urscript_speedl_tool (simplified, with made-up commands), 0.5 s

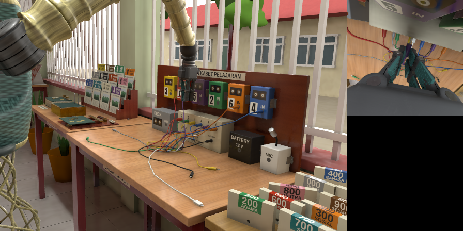R 70 191 1503, 0 100 0, 56 0 -83, 10. Base. Camera 425, 1 18 98, 100 -3 0

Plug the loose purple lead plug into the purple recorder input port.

speedl(in_tool([0.032, -0.002, 0.005, 0.00, 0.00, -0.03]), a=5)
rq_move(254)
set_base([0.000, 0.000, 0.000])
